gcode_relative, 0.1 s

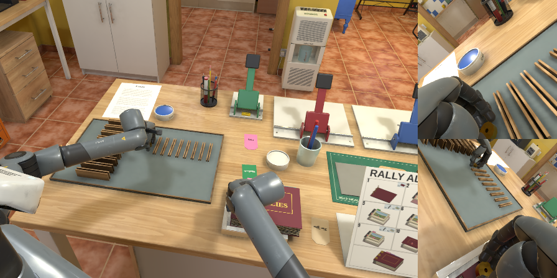R 569 -124 92, -2 -1 -100, 67 74 -2, 16, tips 17 30 123, 25 63 124, 6 62 124, -13 40 59. L 715 329 25, 0 2 -100, -91 -41 -1, 27, tips 17 -24 124, 25 -67 125, 6 -68 125, -13 -40 67. Base. Camera 12 -329 870, 66 37 -65, 50 -86 3

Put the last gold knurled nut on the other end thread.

T1 G91 G1 X0.2 Y0.7 Z-0.1 A-0.2 B-0.1 C-12.1 S1.2
T2 G91 G1 X0.0 Y0.0 Z0.0 A0.0 B0.0 C0.0 S16.6
T2 M100 (thumb) -0.1 -1.0 0.1
T2 M100 (index) -0.2 1.7 0.0
T2 M100 (middle) 0.0 1.5 0.0
